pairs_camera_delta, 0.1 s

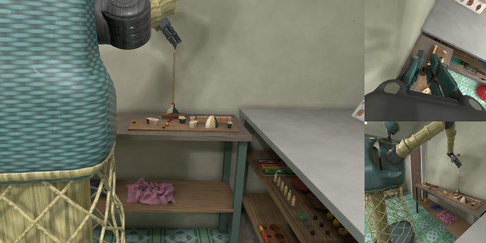R -35 -412 1600, 59 73 34, 21 27 -94, 18. Base. Camera 463, 3 -96 -28

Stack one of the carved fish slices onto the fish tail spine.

position x=+3 y=-13 z=+18 rotation rx=+0.0 ry=+6.8 rz=+1.7 grip=-18 | base forward=+0 left=+0 turn_left=+0.0
